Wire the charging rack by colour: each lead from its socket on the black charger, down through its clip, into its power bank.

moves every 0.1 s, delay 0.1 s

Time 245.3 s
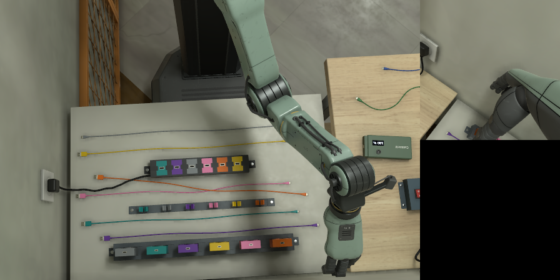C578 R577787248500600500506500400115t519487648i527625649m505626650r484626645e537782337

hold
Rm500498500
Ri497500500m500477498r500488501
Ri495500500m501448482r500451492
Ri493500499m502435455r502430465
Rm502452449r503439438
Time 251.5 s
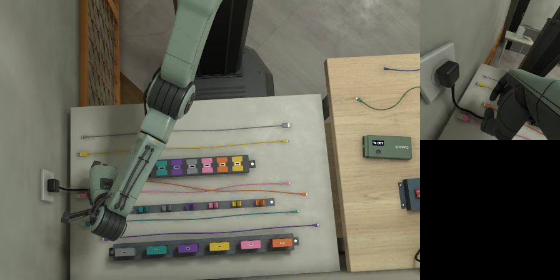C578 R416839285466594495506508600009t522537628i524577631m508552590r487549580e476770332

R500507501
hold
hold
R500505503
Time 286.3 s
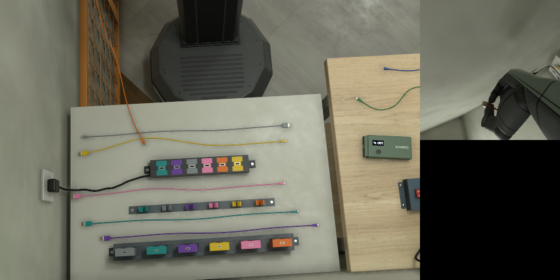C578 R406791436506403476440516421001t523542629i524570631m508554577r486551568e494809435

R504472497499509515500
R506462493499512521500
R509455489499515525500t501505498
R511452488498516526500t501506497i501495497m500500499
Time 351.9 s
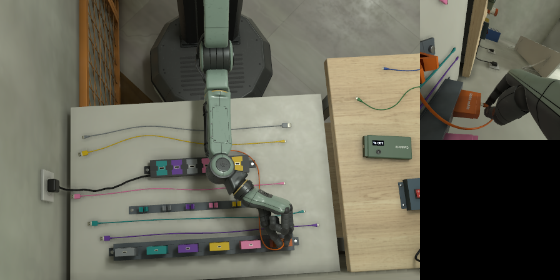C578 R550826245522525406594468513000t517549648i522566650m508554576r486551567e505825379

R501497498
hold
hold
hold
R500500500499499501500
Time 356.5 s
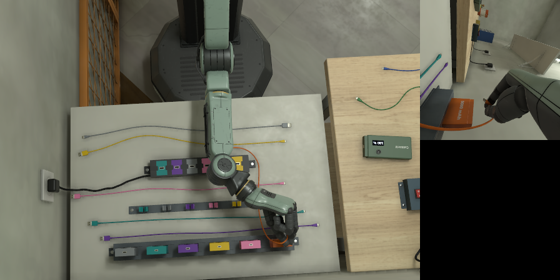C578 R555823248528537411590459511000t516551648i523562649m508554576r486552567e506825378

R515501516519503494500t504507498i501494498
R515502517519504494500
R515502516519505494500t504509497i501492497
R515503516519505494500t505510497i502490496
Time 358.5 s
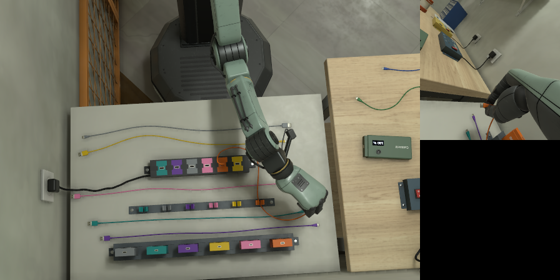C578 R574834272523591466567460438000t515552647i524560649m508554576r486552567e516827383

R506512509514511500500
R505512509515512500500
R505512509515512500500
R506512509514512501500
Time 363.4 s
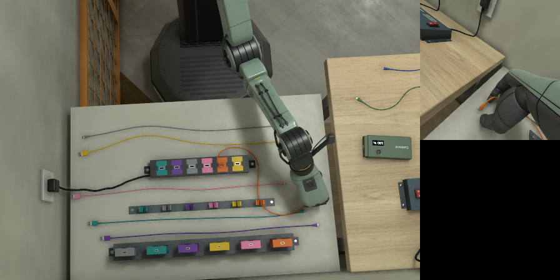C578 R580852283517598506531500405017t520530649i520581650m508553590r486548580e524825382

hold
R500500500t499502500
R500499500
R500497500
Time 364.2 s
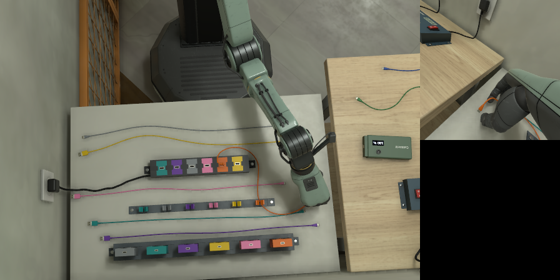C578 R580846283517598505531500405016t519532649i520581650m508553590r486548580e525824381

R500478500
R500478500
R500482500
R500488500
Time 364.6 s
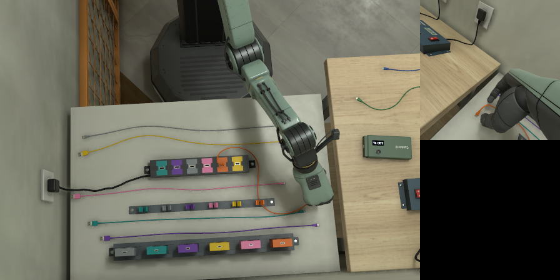C578 R580838283517598505531500405016t519531649i520581650m508553590r486548580e526822378

R500494500
hold
hold
hold
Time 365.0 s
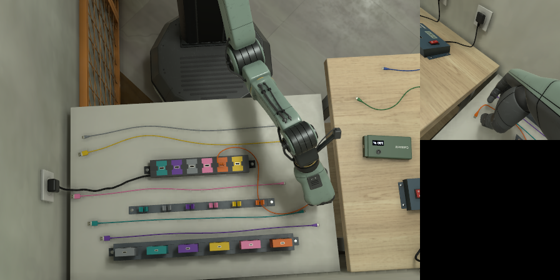C578 R580837283517598505531500405016t519531649i520581650m508553590r486548580e526821378

hold
hold
hold
hold
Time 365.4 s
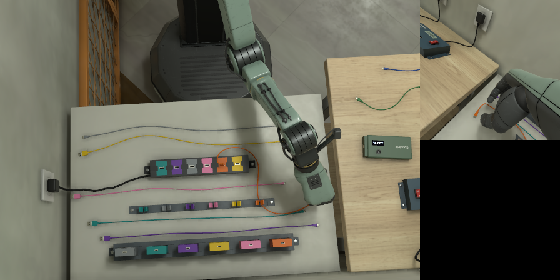C578 R580837283517598505531500405016t519531649i520581650m508553590r486548580e526821378

hold
hold
hold
hold
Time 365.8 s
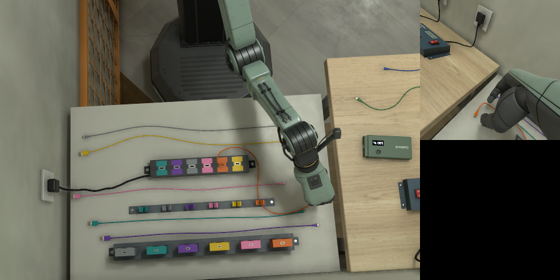C578 R580837283517598505531500405016t519531649i520581650m508553590r486548580e526821378

hold
hold
hold
hold
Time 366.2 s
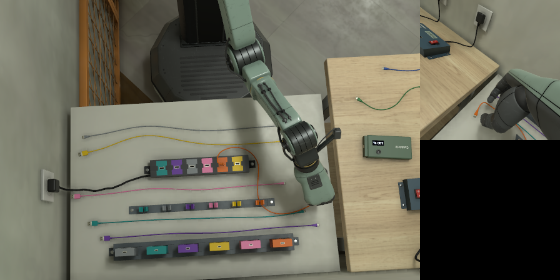C578 R580837283517598505531500405016t519531649i520581650m508553590r486548580e526821378

hold
hold
hold
hold
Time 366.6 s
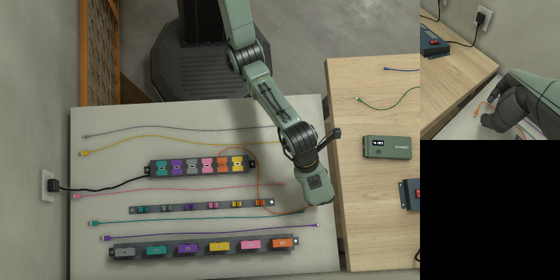C578 R580837283517598505531500405016t519531649i520581650m508553590r486548580e526821378

hold
hold
hold
hold
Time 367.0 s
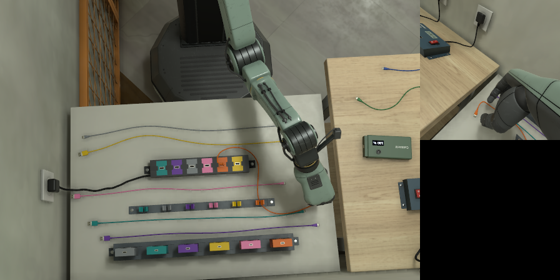C578 R580837283517598505531500405016t519531649i520581650m508553590r486548580e526821378

hold
hold
hold
hold
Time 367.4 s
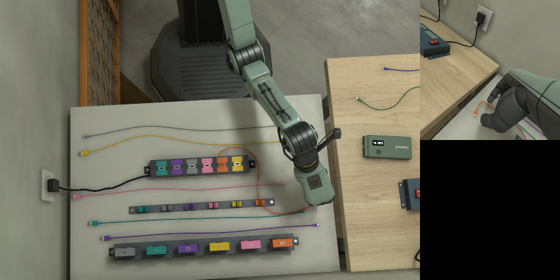C578 R580837283517598505531500405016t519531649i520581650m508553590r486548580e526821378

hold
hold
hold
hold
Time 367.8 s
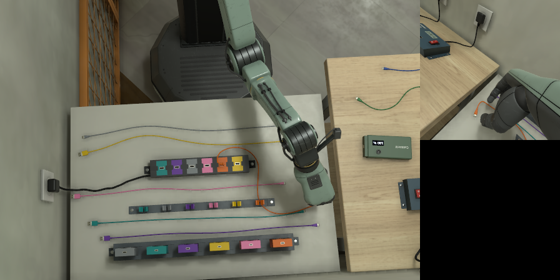C578 R580837283517598505531500405016t519531649i520581650m508553590r486548580e526821378

hold
hold
hold
hold
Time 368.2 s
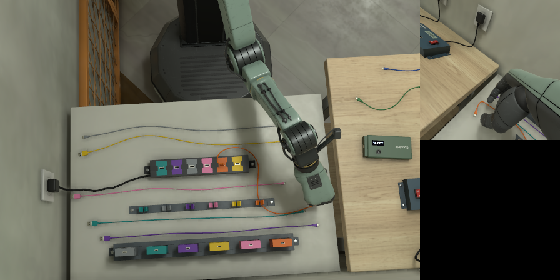C578 R580837283517598505531500405016t519531649i520581650m508553590r486548580e526821378

hold
hold
hold
hold
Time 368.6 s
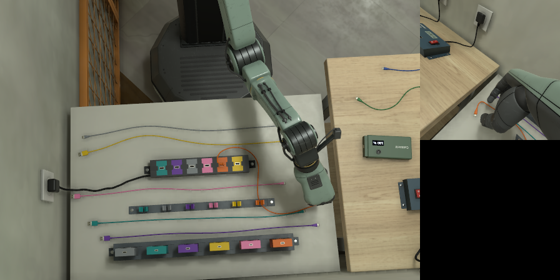C578 R580837283517598505531500405016t519531649i520581650m508553590r486548580e526821378

hold
hold
hold
hold
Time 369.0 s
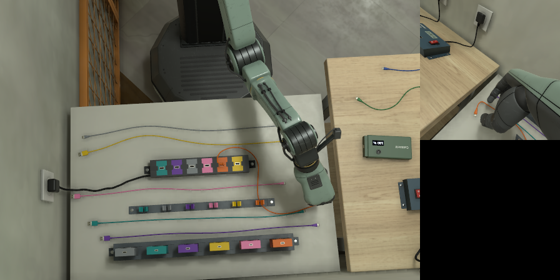C578 R580837283517598505531500405016t519531649i520581650m508553590r486548580e526821378

R505504498500498499500t500503500i500496500
R512508497501496498500t500505500i500495500
R517512497502495497500i500495500
R519513496502495495500t500504500i500495500
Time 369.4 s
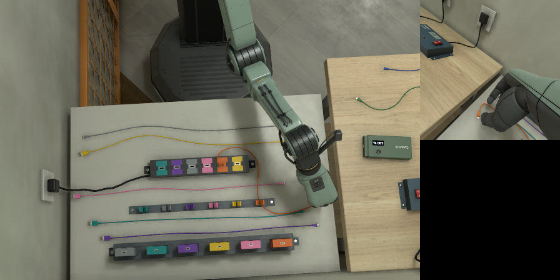C578 R584840283519598508536501407010t519535649i521576650m508553590r486548580e527820376

R515515496501496496500t500504500
R509516498500497497500t501502499i501497499
R505516500t501507498i501492497m500500498r500501498
R501516500t500501500i500499500m499500500r500501500
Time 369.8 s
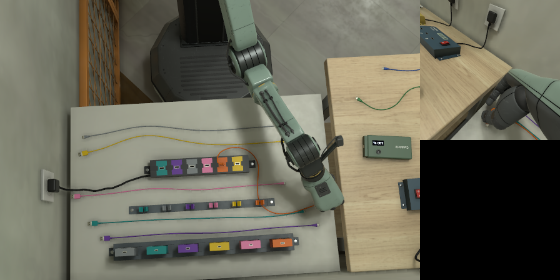C578 R590848282523597510540500408001t520541647i522569649m508553589r486549579e527820376

R500514500t500503500i500496500m500500499r500500499
R499511500500501500500t500507498i501493498m500500497r500500497
R495506500500503500500t500499501i500503501m500500501r500500501
R492503502500505500500i499506501
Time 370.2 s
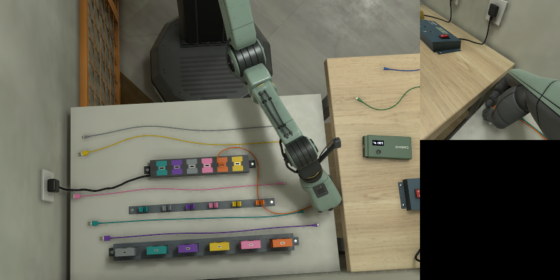C578 R588852281524597509537500407000t520543648i522568649m508553588r487549578e526822378

R490501502500506500500m500500502
R489500503500507500500t499496501
R489501502500507500500
R489501502500507500500t499497500
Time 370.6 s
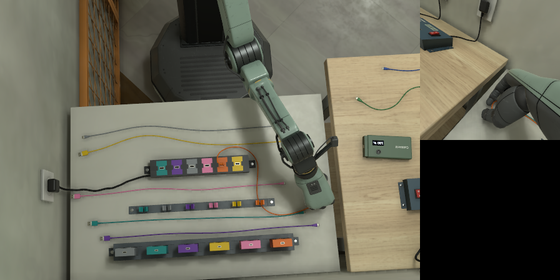C578 R584852282525597507529500404003t520541649i521573650m508553589r486549580e525824381

R488501501500507501500
R489501501500507500500t498497500
R489501502500507500500
R489501502500507500500
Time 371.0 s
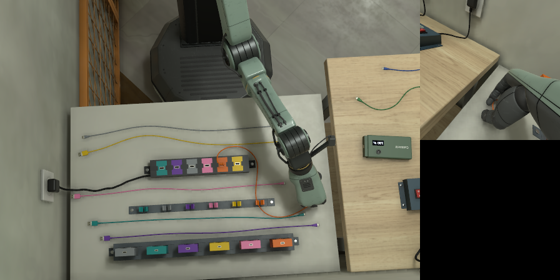C578 R579852283526597504517500401005t520539648i521573650m508553589r486549580e523826384

R493499501500506501500
R497495501500504501500
R501488500t500500501
R503481500t501501500
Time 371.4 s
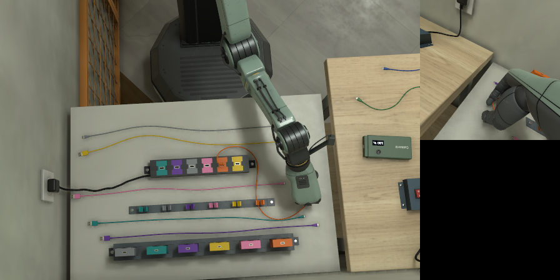C578 R578848283525597503512500401006t519538649i521573650m508553589r486549580e523826385

R503479500500500500500t501502500
R502483500
R501490500
hold
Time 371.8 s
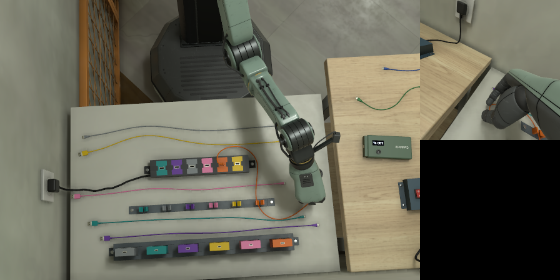C578 R578842283525597502511500401004t519540649i521573650m508553589r486549580e525825383

hold
hold
hold
R497497498499496499500t500499500i500501500
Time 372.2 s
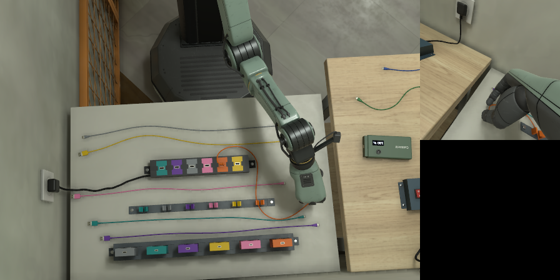C578 R578842283525597503512500401004t519540649i521573650m508553589r486549580e525825383

R494494495497491498500t500496500i500503500
R488489491493485496500
R483484487489480495500
R480481485486478497500
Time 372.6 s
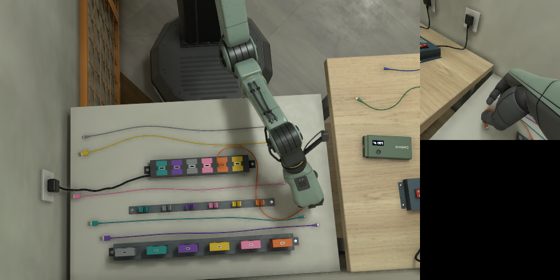C578 R574838279529596499533489406009t519536649i521575650m508553589r486549580e519825381

R480481484484478499500
R485487486483480504500
R492496489483484510500
R503507494487489518500
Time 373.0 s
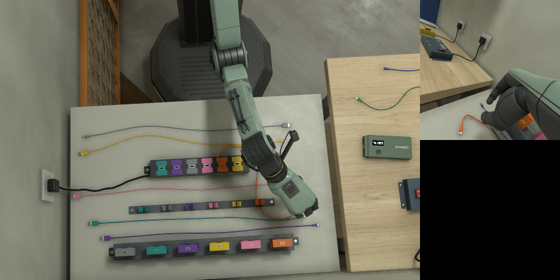C578 R567833272522596481563471427009t519536649i521576650m508553589r486549580e515824378

R511515500490494524500
R518518506492499526500
R520517511494503526500
R520510515494506525500
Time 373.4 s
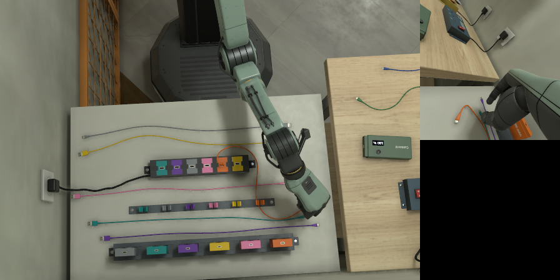C578 R573840275484595471571490430009t519536649i521576650m508553589r486549580e524823380

R519502518493508523500
R519496520491508522500
R519490522490509520500
R517487522489509517500
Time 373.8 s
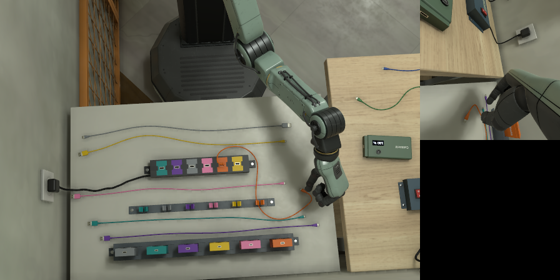C578 R579838282455582464564501423009t519536649i521576650m508553589r486549580e536823386

R513487518491507513500
R508490512494504508500
R503495505497502503500
R500499501499501501500
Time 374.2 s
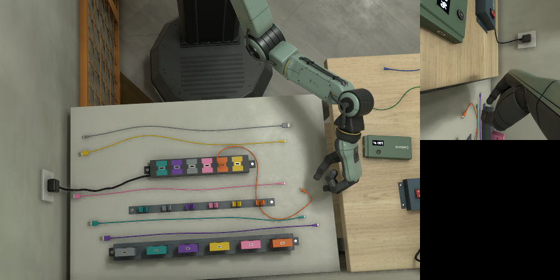C578 R582833287442571460558501418009t519536649i521576650m508553589r486549580e541823390

hold
hold
hold
R500496500e500496500
R500490500e500489500
